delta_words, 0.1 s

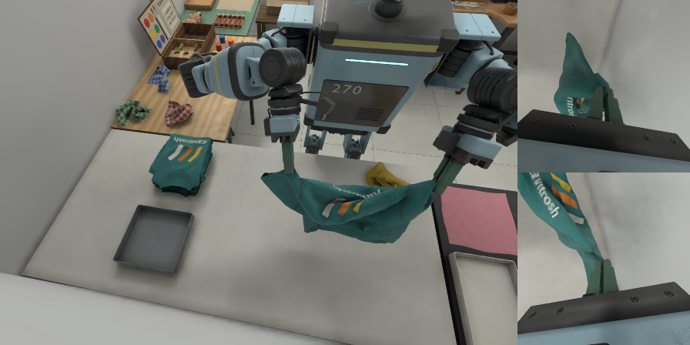R 52 478 302, 8 80 -60, -22 -57 -79, 3. L 369 492 254, -28 80 -53, -10 -57 -81, 5. Base. Camera 1741, -3 86 52, 100 3 0

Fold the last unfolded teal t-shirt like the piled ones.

R up 1 tipaway 0 open 2 L up 1 tipaway 0 close 5 B500500500
